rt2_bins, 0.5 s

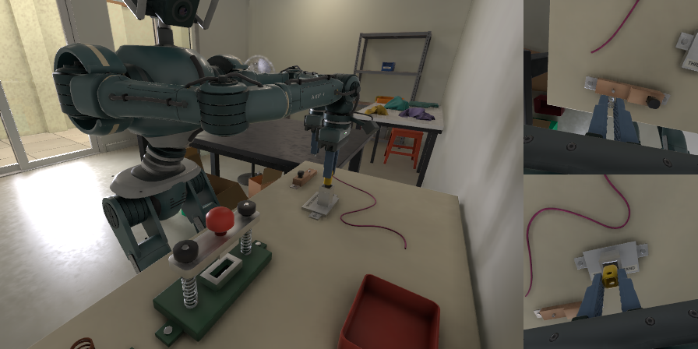R 468 128 104, 0 -1 -100, 3 -100 1, 21. L 357 308 95, 1 0 -100, 1 -100 0, 10. Base. Camera 647 -491 356, -49 78 -40, 84 54 3

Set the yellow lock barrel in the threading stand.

0 129 128 110 128 128 128 229 128 128 128 128 128 128 235 128 128 128
